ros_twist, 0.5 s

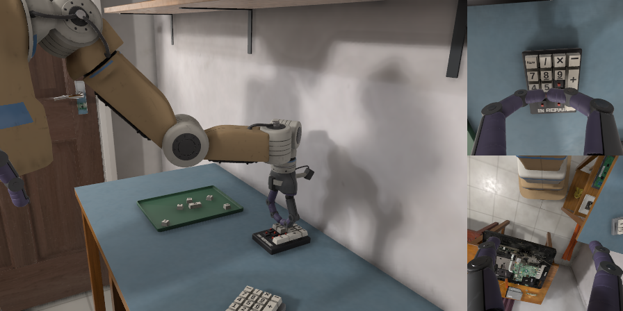R 284 27 335, 0 0 -100, 0 100 0, 126, tips 0 -74 146, 0 74 147. L 179 697 39, 0 0 -100, 96 -27 0, 1, tips 0 10 129, 0 -8 129. Base. Camera 740 -11 514, -68 66 -31, 70 72 0

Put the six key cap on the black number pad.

right_twist: {linear: {x: -0.001, y: -0.002, z: 0.000}, angular: {x: 0.00, y: 0.00, z: 0.00}}
right_gripper: {position: 0.126}
right_thumb: {thumb_x: 0.000, thumb_y: 0.000, thumb_z: 0.000}
right_index: {index_x: 0.000, index_y: 0.000, index_z: 0.000}
left_twist: {linear: {x: -0.221, y: 0.016, z: 0.021}, angular: {x: 0.00, y: -0.01, z: -0.60}}
left_gripper: {position: 0.018}
left_thumb: {thumb_x: 0.000, thumb_y: 0.000, thumb_z: 0.000}
left_index: {index_x: 0.000, index_y: -0.003, index_z: 0.001}
cmd_vel: {linear: {x: 0.000, y: 0.000}, angular: {z: 0.000}}
